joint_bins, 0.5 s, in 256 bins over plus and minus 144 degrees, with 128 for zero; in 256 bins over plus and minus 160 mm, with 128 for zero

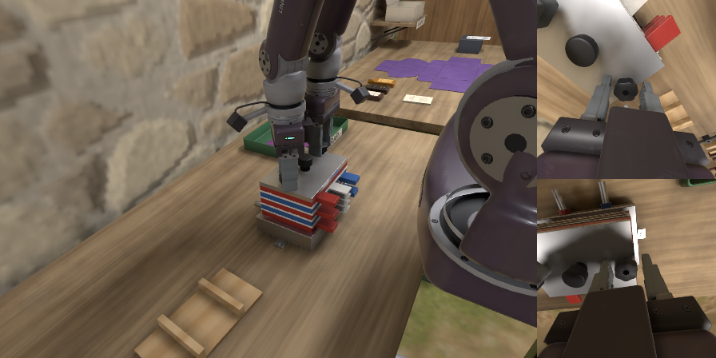R joints -11 27 23 110 0 21 7, 395 -123 967, -1 0 -100, 6 -100 0, 44. L joints -27 22 37 93 0 28 -115, 392 22 967, -1 0 -100, -63 78 0, 44. Torso joints 793. Base. Camera 109 479 1324, 49 -67 -56, -83 -55 -6

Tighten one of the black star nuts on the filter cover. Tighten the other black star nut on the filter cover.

128 128 128 128 128 128 75 121 128 128 128 128 128 128 182 119 128 128 128 128
